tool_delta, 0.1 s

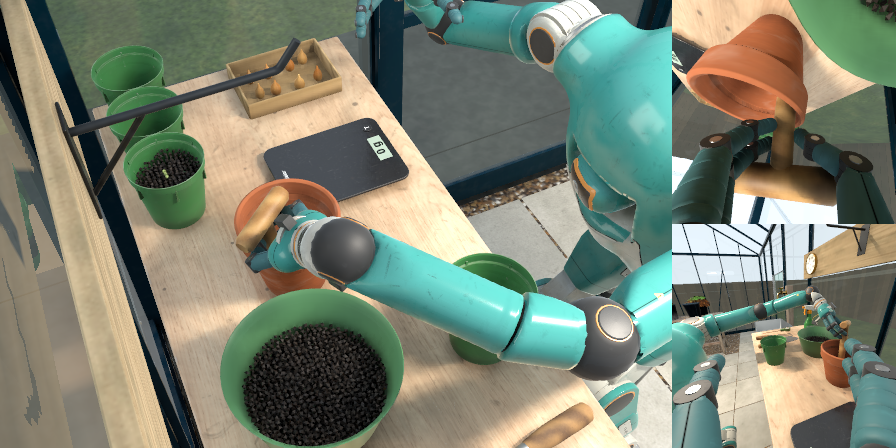R 74 727 1027, 8 9 -99, -100 0 -8, 126, tips 0 -75 146, 12 74 147, -12 74 147. L -131 833 694, -45 63 63, -69 21 -69, 17, tips 0 18 145, 12 -15 145, -12 -17 146. Camera 1004, -4 76 65, 100 5 0

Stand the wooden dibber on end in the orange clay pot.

R500500500 L502501501500500500504t500502500i500497500m500497500
